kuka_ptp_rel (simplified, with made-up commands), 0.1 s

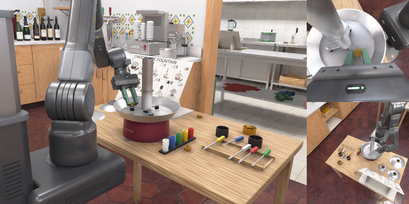R joints -39 37 102 -22 76 -22, 396 88 890, -19 -62 -76, -96 29 0, 26. Torso joints 399. Base. Camera -366 -697 1219, 72 63 -29, 67 -75 3

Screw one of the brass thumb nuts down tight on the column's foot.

PTP_REL {A1 0.94, A2 0.56, A3 -1.30, A4 1.73, A5 1.37, A6 1.52}
GRIP(0.0)
